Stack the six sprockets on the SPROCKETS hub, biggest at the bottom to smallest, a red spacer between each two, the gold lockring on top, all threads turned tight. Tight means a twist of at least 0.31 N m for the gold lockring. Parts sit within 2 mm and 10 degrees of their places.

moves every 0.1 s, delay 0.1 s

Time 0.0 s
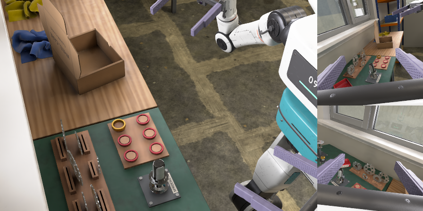C547 R506683498437519425423495563128e560744559 L548694386429514569570505571128e649739337

hold
R501497499502497500500
R503492497505492499500
R508485495509485498500
R514477495513479497500
R518472492512475496500
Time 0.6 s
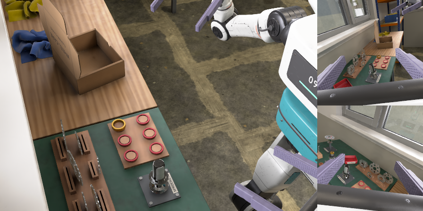C547 R509677496455531416411490544128e554728568 L548694386429514569570505571128e649739337

R520471487509474495500
R516476475501475494500
R508484460490477492500
R497492451480482489500
R490497448473488487500e499514496
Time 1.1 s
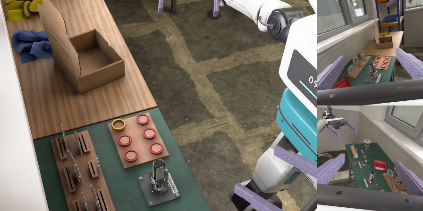C547 R515666480500528404400504501128e550707574 L548694386429514569570505571128e649739337

R485499450470495485500e498528491
R482500455469500484500
R480499461470504483500
R477500467472508481500
R475502472474511480500
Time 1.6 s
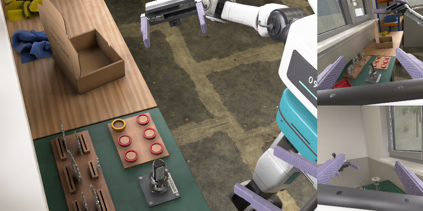C547 R504666457499474404406532492128e549726566 L548694386429514569570505571128e649739337

R473506475477513478500
R471512474481514475500
R471520471485515473500
R478527467492513473500e481488494
R487534463499511474500e472480492
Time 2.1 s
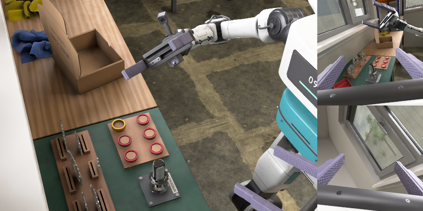C547 R489675441459456420428570499128e545734557 L548694386429514569570505571128e649739337

R494543459507509476500e467479484
R504548456515506479500e464479477
R513552457522503483500
R520555463528501487500
R522555473532500491500
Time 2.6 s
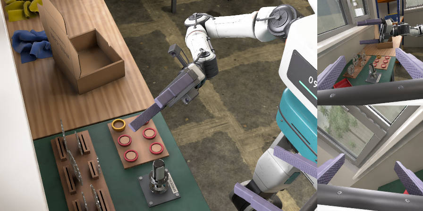C547 R491702419440499420458585532128e528724545 L548694386429514569570505571128e649739337

R520552487534500496500
R514548500535500499500
R506542513535501501500
R500535524534502503500
R496528533533504505500
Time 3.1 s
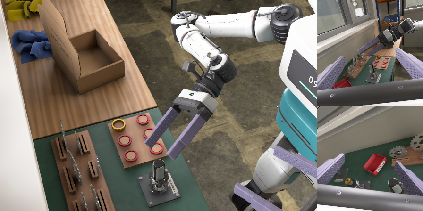C547 R497726421437547438460549578128e518713533 L548694386429514569570505571128e649739337

R492521539531505505500
R490514539528505504500e493478493
R491508535523505504500e495482494
R493503528516504503500e498488496
R496502519510503502500
